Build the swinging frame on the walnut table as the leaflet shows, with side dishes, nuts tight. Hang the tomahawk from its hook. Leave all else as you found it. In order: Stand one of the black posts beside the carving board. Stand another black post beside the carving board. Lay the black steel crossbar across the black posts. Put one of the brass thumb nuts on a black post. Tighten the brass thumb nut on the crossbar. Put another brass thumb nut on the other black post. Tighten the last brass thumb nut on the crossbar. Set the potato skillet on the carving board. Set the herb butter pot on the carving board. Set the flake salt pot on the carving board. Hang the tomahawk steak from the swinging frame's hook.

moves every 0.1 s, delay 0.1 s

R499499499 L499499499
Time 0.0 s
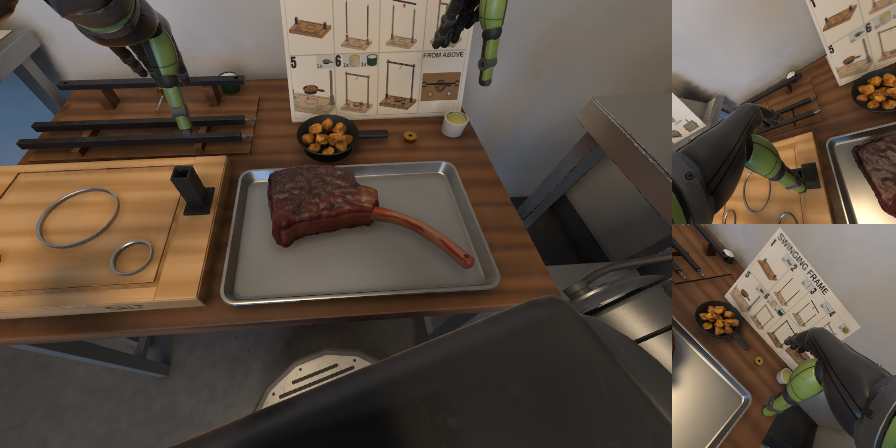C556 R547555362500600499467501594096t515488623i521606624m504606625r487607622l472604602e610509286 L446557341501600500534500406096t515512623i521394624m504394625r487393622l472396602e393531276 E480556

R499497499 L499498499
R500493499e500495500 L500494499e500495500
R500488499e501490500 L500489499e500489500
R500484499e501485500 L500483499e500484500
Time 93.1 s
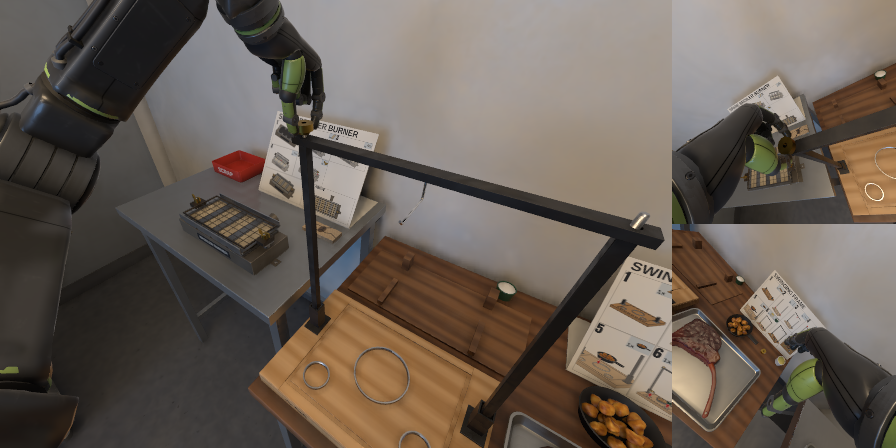C537 R650573227499600500537500593096t515488623i521606624m504606625r487607622l472604602e590536152 L487534361502600501460501408010t505471624i525436625m506455569r490458562l478460556e420534320 E516537

Lt501486499
Lt496499500i503502500
Lt495502500i504499500
Lt497504500i503497500
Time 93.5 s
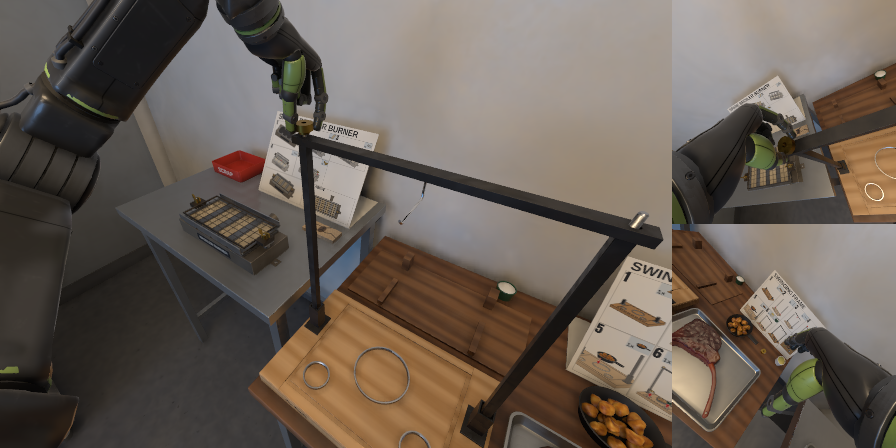C537 R650573227499600500537500593096t515488623i521606624m504606625r487607622l472604602e590536152 L487534361502600501460501408005t499467624i531440625m506455569r490458562l478460556e420534320 E516537

Lt502507500i497494500
Lt511509500i489491500
Lt517508500i484492500
Lt516504499i486497499
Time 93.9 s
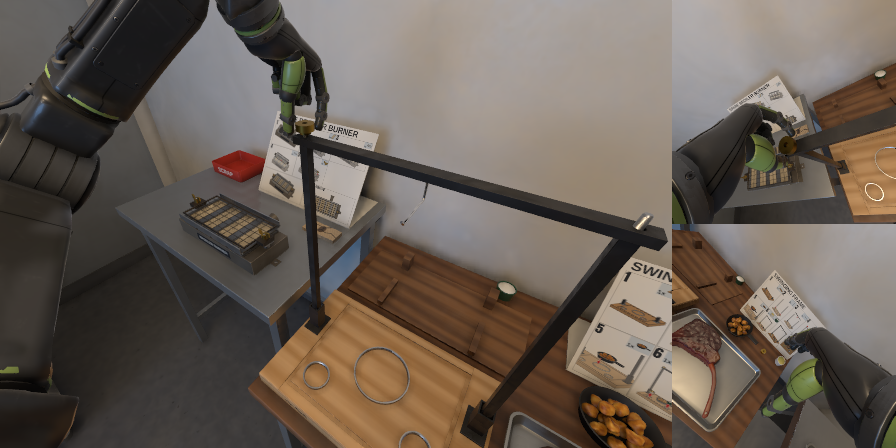C537 R650573227499600500537500593096t515488623i521606624m504606625r487607622l472604602e590536152 L487535361502600501460501408016t504475625i525432625m506455569r490458562l478460556e420534320 E516537

Lt509498499i492503499
Lt503492499i498509499
Lt501488498i501512498
Lt498489498i502512498
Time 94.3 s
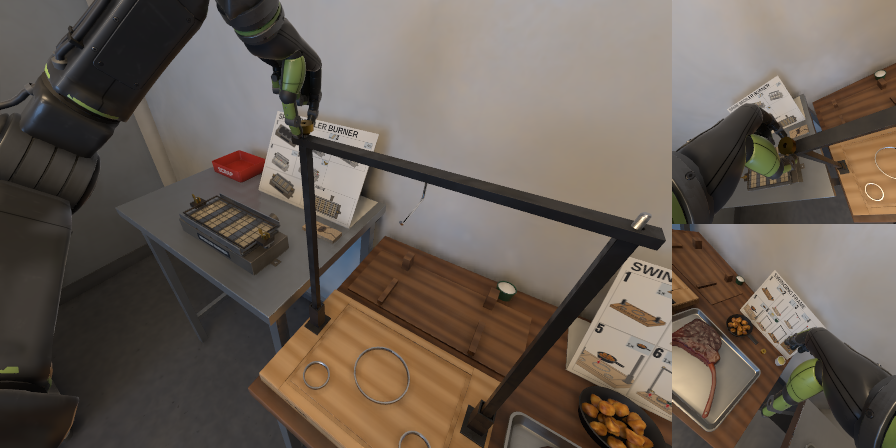C537 R650573227499600500537500593096t515488623i521606624m504606625r487607622l472604602e590536152 L487535361502600501460501408015t516474624i515433625m507455569r490458562l478460556e420534320 E516537

hold
Lt496489498i503511497
Lt496489498i505511497
Lt495488498i506512497
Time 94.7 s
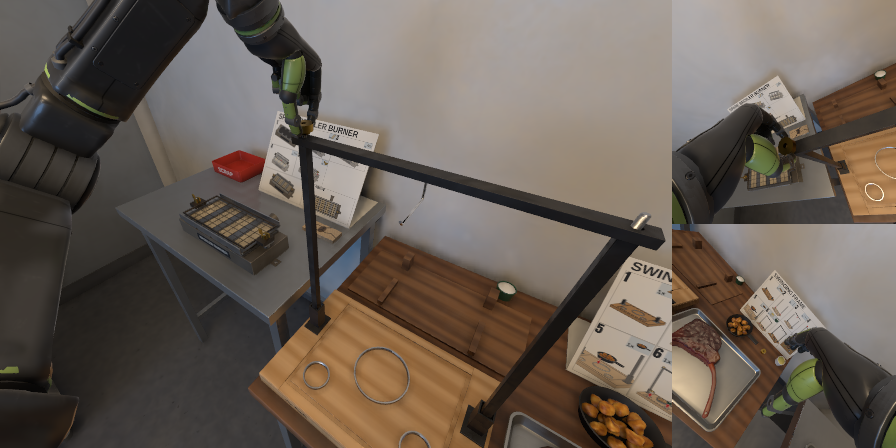C537 R650573227499600500537500593096t515488623i521606624m504606625r487607622l472604602e590536152 L487535361502600501460501408014t513474624i517434625m507455569r490458562l478460556e420534320 E516537

L499500500t495486498i506512497
Lt496485498i504513497
Lt497485498i502514496
Lt500486499
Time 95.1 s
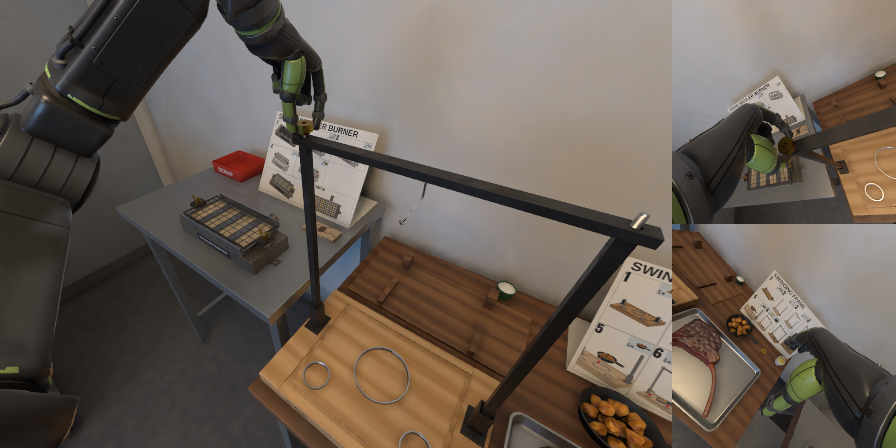C537 R650573227499600500537500593096t515488623i521606624m504606625r487607622l472604602e590536152 L488535361502600501460501408008t503469624i527438625m507455569r490458562l478460556e420534320 E516537

Lt497497500i503503500
Lt496501500i504500500
Lt496502500i504499500
Lt500505500i500496500
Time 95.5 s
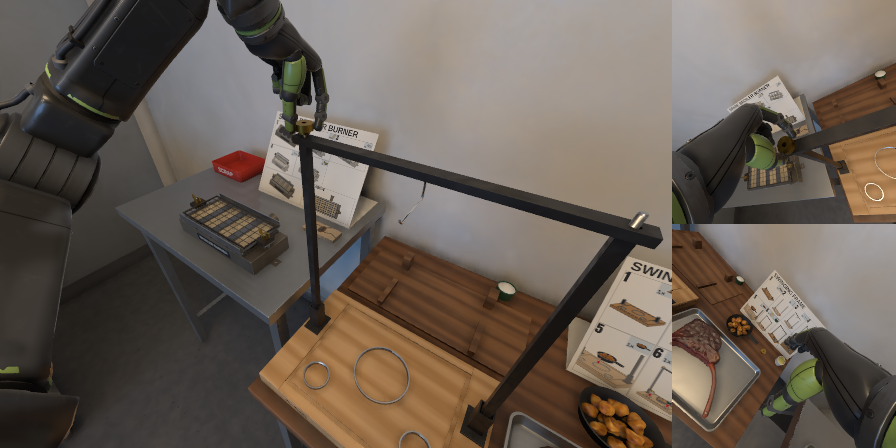C537 R650573227499600500537500593096t515488623i521606624m504606625r487607622l472604602e590536152 L488535361502600501460501408006t498468624i532439625m507455569r490458562l478460556e420534320 E516537

Lt508508500i493492500
Lt515509500i486491500
Lt517507500i484494500
Lt512501499i490500499
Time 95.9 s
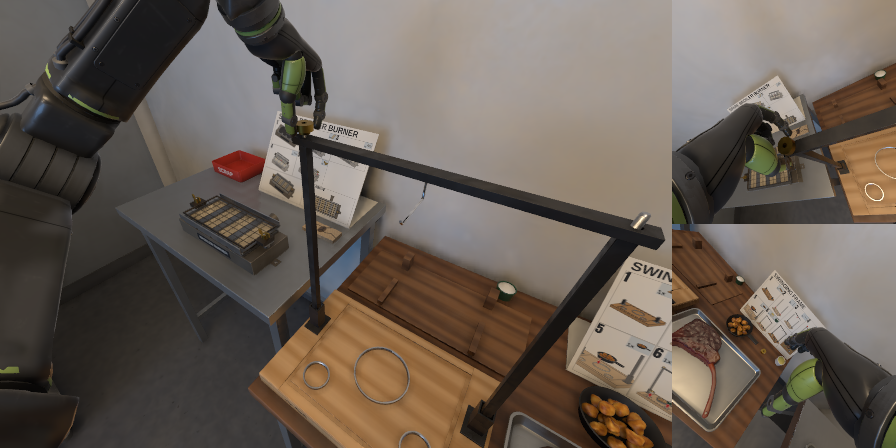C537 R650573227499600500537500593096t515488623i521606624m504606625r487607622l472604602e590536152 L488535361502600501460501408020t511477625i519430625m507455569r490458562l478460556e420534320 E516537

Lt506494499i496507499
Lt501488498i500512498
Lt500488498i501512498
Lt498490498
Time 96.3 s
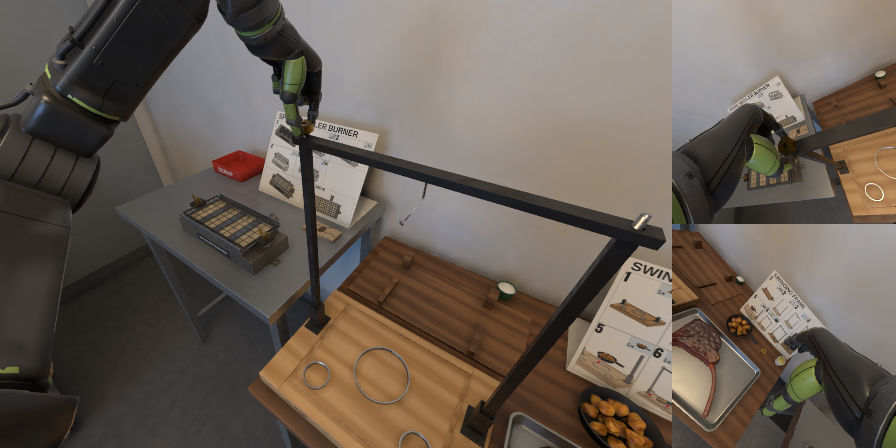C537 R650573227499600500537500593096t515488623i521606624m504606625r487607622l472604602e590536152 L488535361502600501460501408014t516473624i515434625m507455569r490458562l478460556e420534320 E516537

Lt497490498i503511498
Lt496489498i504511497
Lt495488498i506512497
Lt495487498i506512497
Lt495486498i505513497
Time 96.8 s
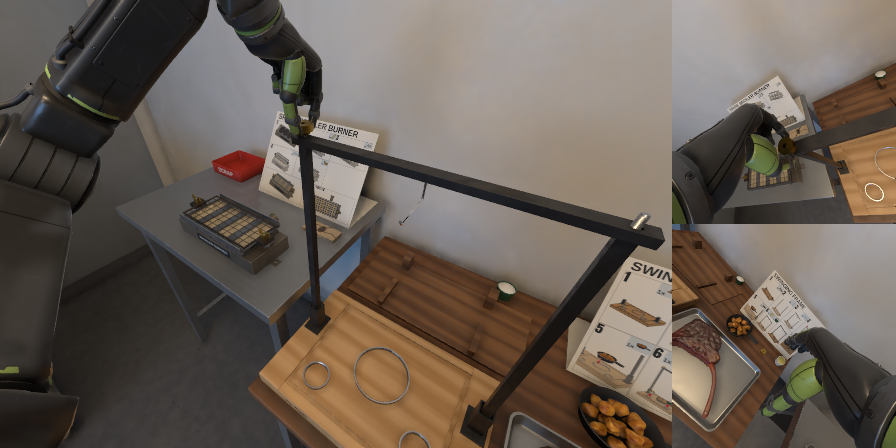C537 R650573227499600500537500593096t515488623i521606624m504606625r487607622l472604602e590536152 L488535361502600501460501408013t511473624i520435625m507455569r490458562l478460556e420534320 E516537

Lt497485498i503514497
Lt499485498i501514497
hold
Lt496499500i503501500
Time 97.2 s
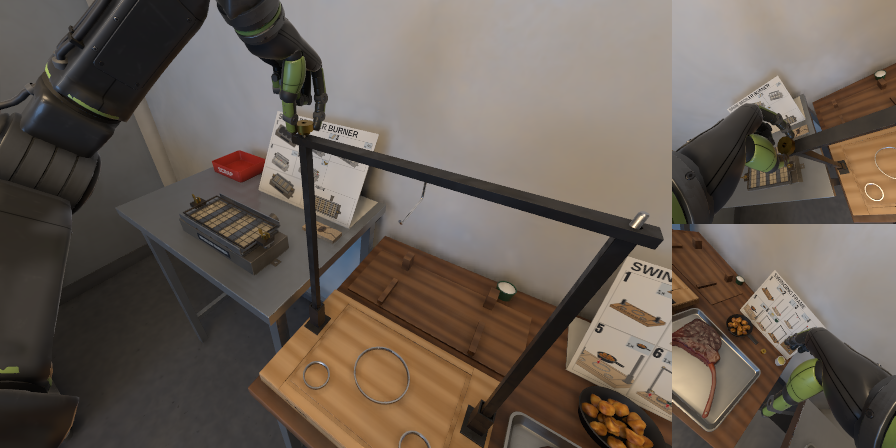C537 R650573227499600500537500593096t515488623i521606624m504606625r487607622l472604602e590536152 L488535361502600501460501408005t502467624i529440625m507455569r490458562l478460556e420534320 E516537

Lt495502500i504498499
Lt497504500i502496499
Lt504507500i496493500
Lt512509500i488491500
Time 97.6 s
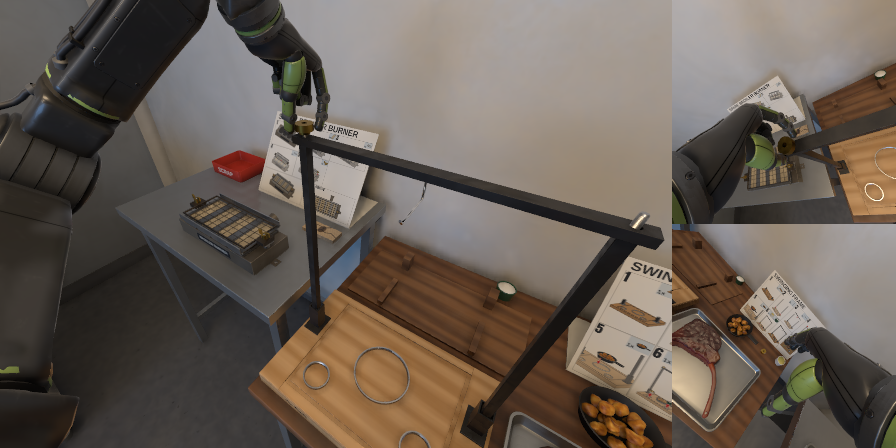C537 R650573227499600500537500593096t515488623i521606624m504606625r487607622l472604602e590536152 L488535361502600501460501408008t497469624i532438624m507455569r490458562l478460556e420534320 E516537

Lt518508500i484493500
Lt514504500i487497500
Lt508497499i494504500
Lt503490499i499510499
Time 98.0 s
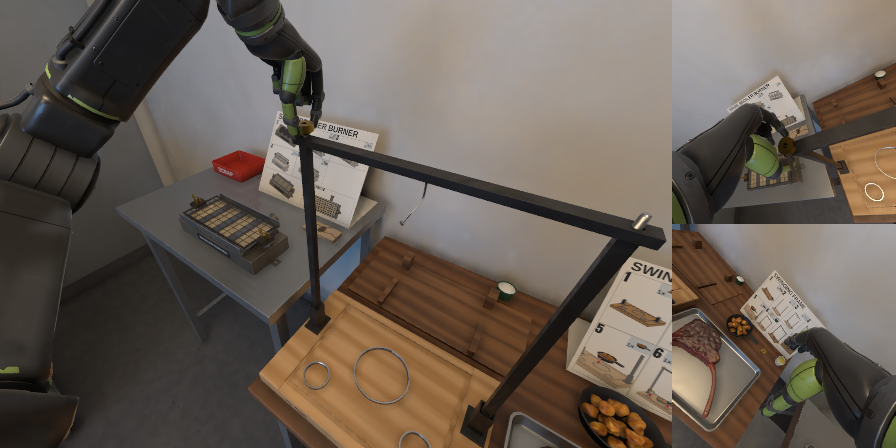C537 R650573227499600500537500593096t515488623i521606624m504606625r487607622l472604602e590536152 L488535361502600501460501408020t515477624i515430625m507455569r490458562l478460556e420534320 E516537

Lt501487498i501513498
Lt498489498i502511498
Lt497490498
Lt496490498i503511497
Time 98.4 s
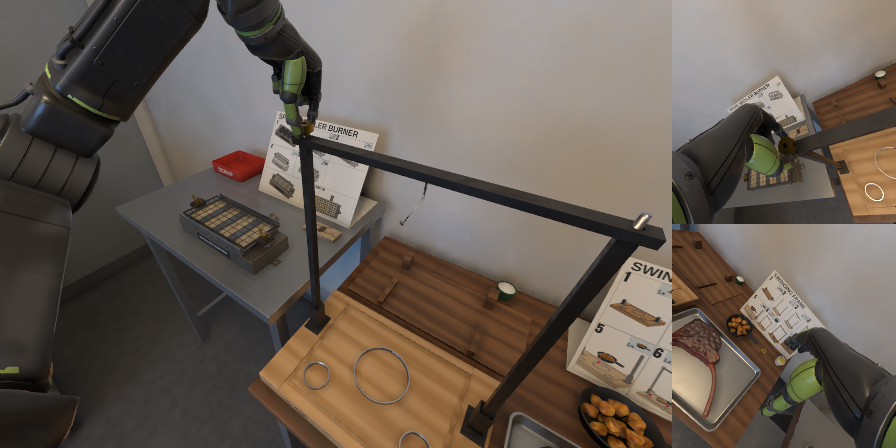C537 R650573227499600500537500593096t515488623i521606624m504606625r487607622l472604602e590536152 L488535361502600501460501408014t516473624i515434625m507455569r490458562l478460556e420534320 E516537

Lt496489498i505511497
Lt495488498i506512497
Lt495486498i505513497
Lt496485498i504514497
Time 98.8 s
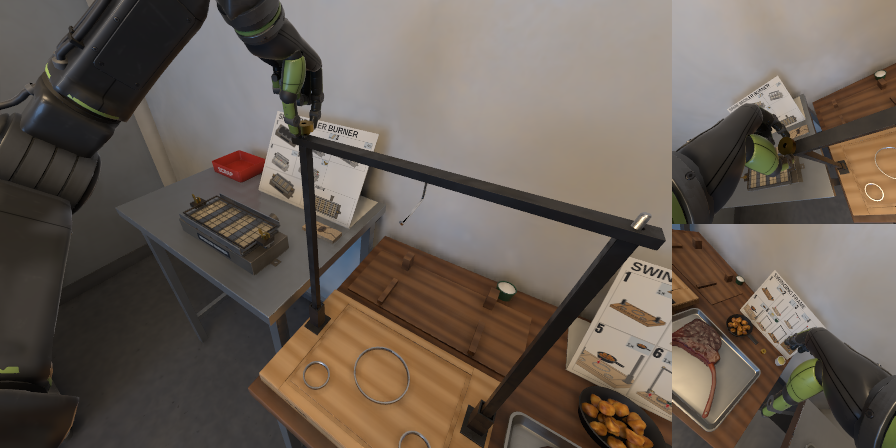C537 R650573227499600500537500593096t515488623i521606624m504606625r487607622l472604602e590536152 L488535361502600501460501408013t509472624i522435625m507455569r490458562l478460556e420534320 E516537

Lt498485498i502514497
hold
Lt497498500i503502499
Lt495501500i504499499
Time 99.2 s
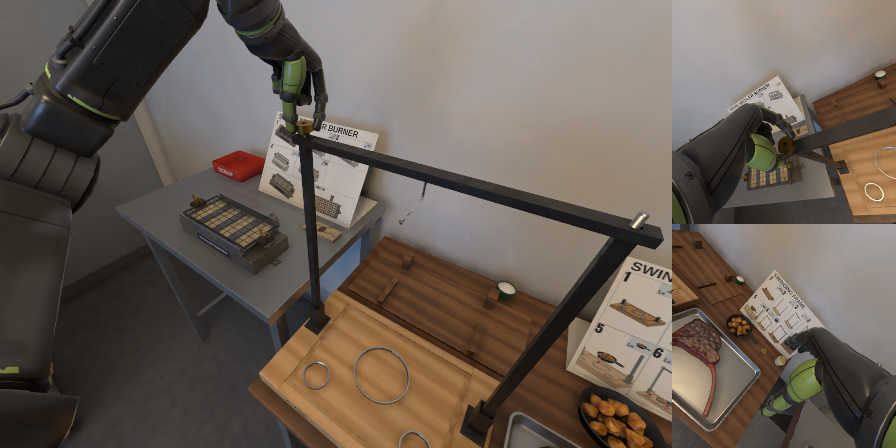C537 R650573227499600500537500593096t515488623i521606624m504606625r487607622l472604602e590536152 L488535361502600501460501408005t501467624i529440625m507455569r490458562l478460556e420534320 E516537

Lt496502500i504498500
L498500500t501505500i499495500
Lt510508500i491492500
Lt516509500i484492500
